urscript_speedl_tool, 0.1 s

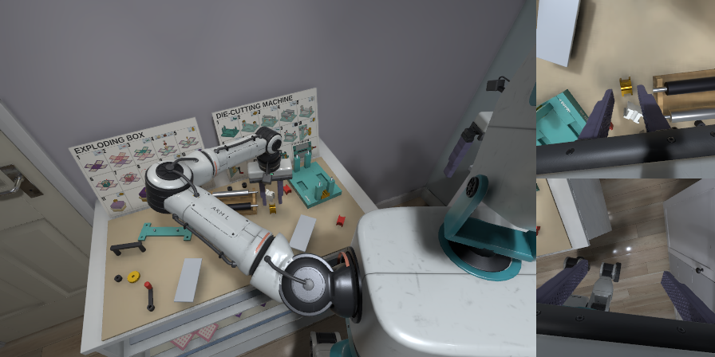R 510 527 498, 0 100 0, 100 0 -1, 128. L -26 720 579, 0 100 0, -100 0 -9, 41. Base. Camera 784, -4 73 69, 100 6 0

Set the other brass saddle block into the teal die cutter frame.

speedl(in_tool([0.000, 0.000, 0.000, 0.00, 0.00, 0.00]), a=5) # right
rq_move(0) # right
speedl(in_tool([0.001, -0.004, 0.099, -0.06, 0.01, -0.04]), a=5) # left
rq_move(173) # left
set_base([0.000, 0.000, 0.00])
